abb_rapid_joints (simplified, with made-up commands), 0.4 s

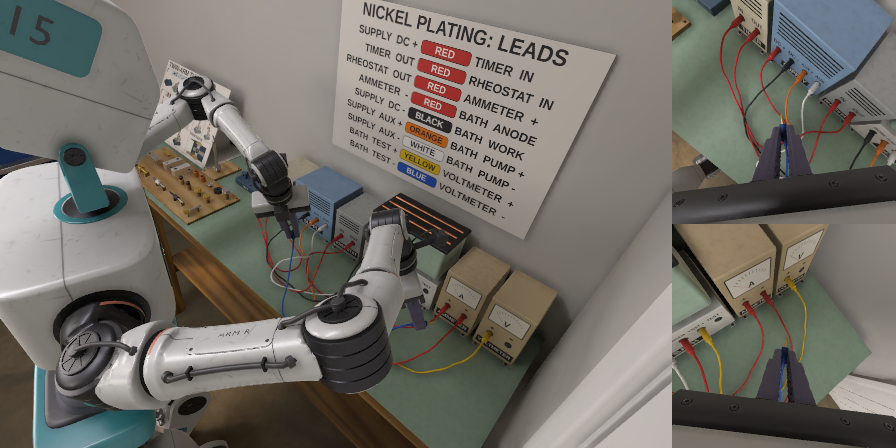R joints 115 34 -120 90 -92 76 -101, 585 -263 113, 30 -24 -92, -45 -89 9, 11. L joints 109 24 -104 110 -94 89 -29, 464 114 112, 30 20 -93, 89 -41 19, 11. Torso joints 338. Base. Camera 137 -598 778, 42 65 -63, 87 -49 7
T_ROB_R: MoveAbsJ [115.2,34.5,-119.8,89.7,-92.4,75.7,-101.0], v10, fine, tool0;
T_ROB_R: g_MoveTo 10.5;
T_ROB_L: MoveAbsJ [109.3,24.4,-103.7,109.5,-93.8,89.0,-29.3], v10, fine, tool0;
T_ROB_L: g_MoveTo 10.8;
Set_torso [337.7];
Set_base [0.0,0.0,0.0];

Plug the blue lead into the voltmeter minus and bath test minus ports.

T_ROB_R: MoveAbsJ [115.1,34.4,-119.8,89.5,-92.3,75.6,-101.1], v100, fine, tool0;
T_ROB_R: g_MoveTo 0.5;
T_ROB_L: MoveAbsJ [109.3,24.4,-103.7,109.4,-93.7,89.0,-29.4], v150, fine, tool0;
T_ROB_L: g_MoveTo 0.0;
Set_base [37.8,-0.1,-1.3];
